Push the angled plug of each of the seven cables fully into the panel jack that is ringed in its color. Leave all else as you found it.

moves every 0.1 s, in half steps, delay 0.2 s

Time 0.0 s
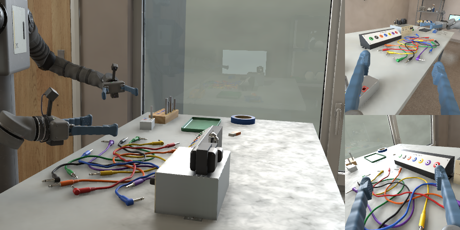C510 R456560541576507565565502424124e324544503 L448559691534507406406509466124e347530766

hold
L500500498
L500500492500502504500
L502502480498508508500e514516490
L503504464498512514500e528530480
L507506448498518520500e540542471
L511506432500522528500e555548463
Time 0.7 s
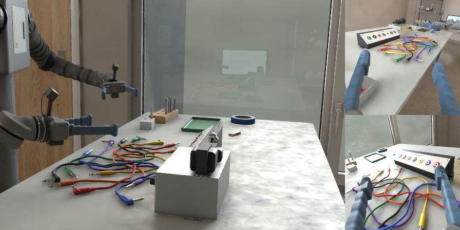C510 R456560541576507565565502424124e324544503 L448559688530508405405505470124e349532764

L515508418505526534500e571550453
L520510408511526542500e585550445
L526510400519524546500e599546436
L534508395527522550500e611538426
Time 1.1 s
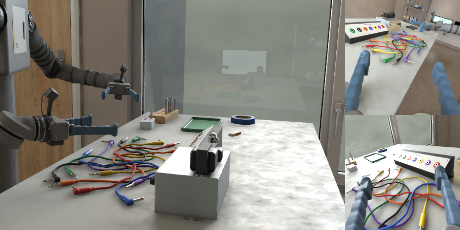C510 R456560541576507565565502424124e324544503 L451560674514513402402486484124e361541757

L542506393535518549500e621526420
L550500395541510549500e627512414
L554494397547502547500e625498412
L558484405549494543500e620486410
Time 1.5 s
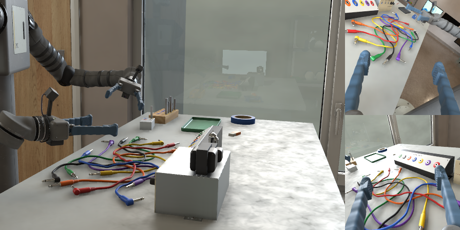C510 R456560541576507565565502424124e324544503 L458562656495532405409459491124e381546743

L559478413551486539500e613476412
L557472423549480533500e601468416
L551470433544478525500e585464425
L543468445536478519500e569466435
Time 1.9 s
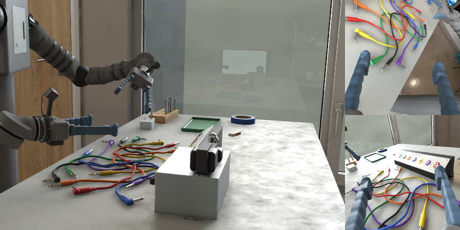C510 R456560541576507565565502424124e324544503 L468558640489555417423442472124e402543728

L535472457528480514500e553470449
L526478472520484510500e535478463
L514486484512490504500
L506494494
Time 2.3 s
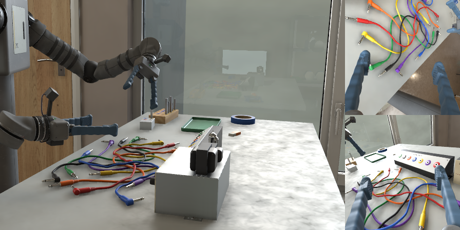C510 R456560541576507565565502424124e324544503 L475553632492569428434442452124e412538718

hold
hold
R500500502
R502500510500498502500
R506500526500492504500e516508498
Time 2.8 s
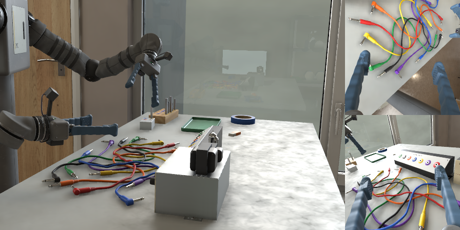C510 R456560541576507565565502424124e324544503 L476553631493571430436443449124e413537717

R511502546502486506500e530514497
R515504568502478510500e546522497
R517506588500472514500e562522493
R520508600496468520500e576522491
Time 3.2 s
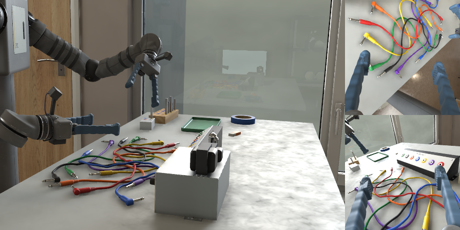C510 R457560546572509569569504428124e329546503 L476553631493571430435443449124e413537717

R522512606490468524500e588520489
R524514606484470528500e600516488
R526518598479472530500e608510488
R529522582471478533500e614502486
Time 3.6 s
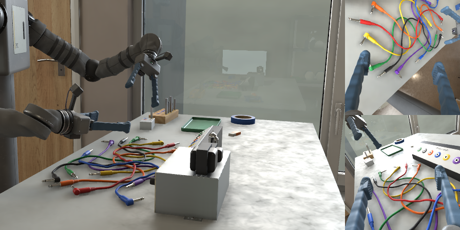C510 R461562564556518581580511442124e343550502 L475553631493571430435443449124e413537717

R537524561465488533500e616494486
R545520539459498533500e614484486
R554514517456510529500e610478486
R562506497456520523500e602470488
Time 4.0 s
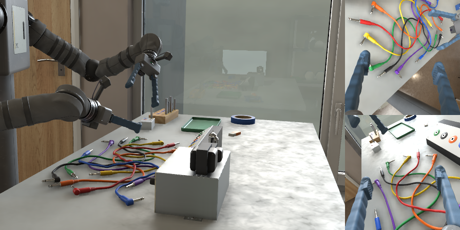C510 R466566578540542581584518449124e363550500 L476553631493571430435443449124e413537717

R568496479460528517500e592466488
R567486467464532511500
R565478461468534505500
R559472459474534500500
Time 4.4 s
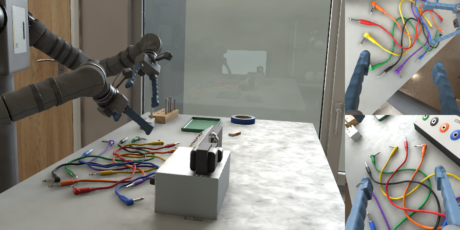C510 R477567578542566563575514436124e380545499 L476553631493571430435443449124e413537717

R551470463480532498500e548468493
R541474469486526496500e536472493
R528480478490518496500
R514490488494510498500
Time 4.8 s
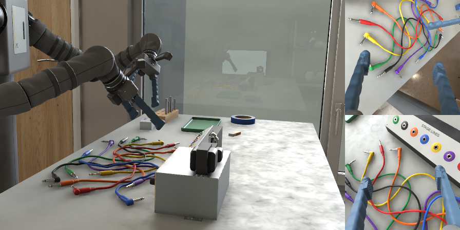C510 R487562571552574543561503421124e389539498 L476553631493571430435443449124e413537717

hold
hold
R500500500
hold
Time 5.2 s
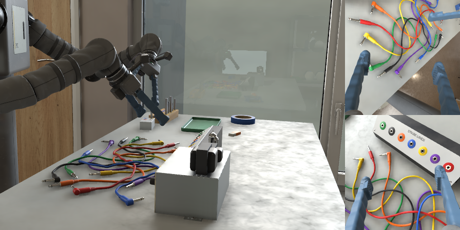C510 R490560569555575537555500417124e391538497 L476553631493571429435443449124e413537717

R500500500500500500460
R502506508500500500460
R504516518500500500460
R507538540500500500460
R511560562500500500460
R511574576500500500460
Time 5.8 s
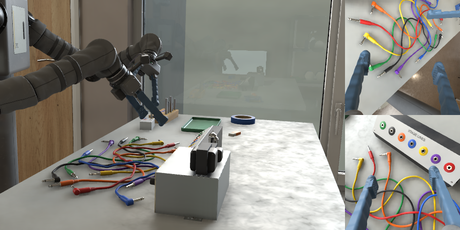C510 R490562571555575537556500417084e392540499 L476553631493571429435443449124e413537717

R513576578500500500460
R509560560500500500461
R507538540
R502518518
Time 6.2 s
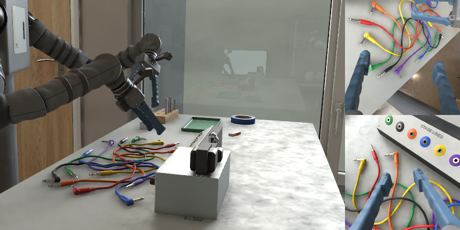C510 R492574583555575537556500417035e395548509 L475553631493571430435443449124e413537717

hold
R500502502
hold
hold
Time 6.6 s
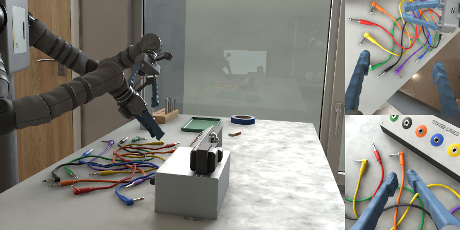C510 R493578587555575537556500417019e395550511 L476553631493571429435443449124e413537717

R502502500 L500500500500500500460
R508508506 L500500500500500500460
R520518512500502500500 L500500500500500500460
R536532521500504500500 L500500500500500500460
R547544529e529512538 L500500500500500500460
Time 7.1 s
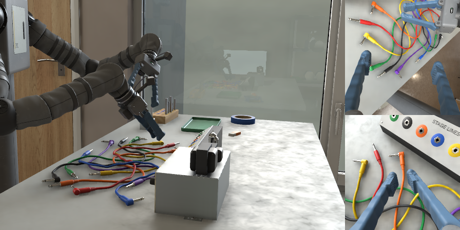C510 R494579588555575537555500417019e396551512 L476553631493571429435443449097e413537717

R544548527500504498500e529508532 L500500500500500500460
R538546521500504498500e522504526 L500500500500500500460
R526542516e512508522 L500500500500500500467
R518536512
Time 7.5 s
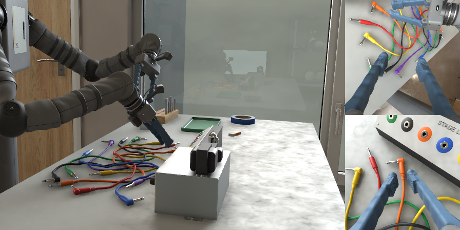C510 R502587592556575535553500416019e401552518 L475553631493571430435443449040e413537717

R512526508
R506516506
hold
hold
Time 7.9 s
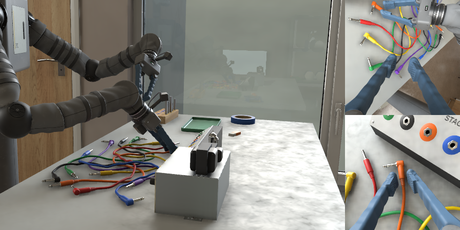C510 R504592594556575535553500415019e402554521 L476553631493571430435443449024e413537717

hold
R500502500500500500481
hold
hold
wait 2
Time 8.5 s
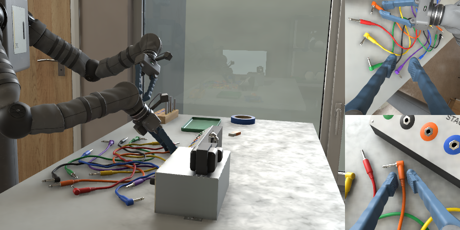C510 R504592594556575535553500415017e402554521 L476553631493571430435443449024e413537717

hold
R500494500 L506502494
R500484500 L516508484
R500466498 L531518463498498502500
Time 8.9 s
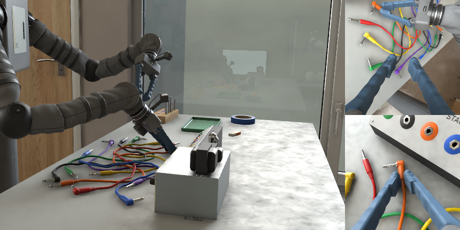C510 R504592594556575535553500415007e402554521 L476553631493571430435443449024e414537717

R498448496498496498500 L553530441
R494438492496490492500 L571540421498496502500
R486440488494482486500 L580544411498496502500
R478448482492474480500 L577544415498496500500
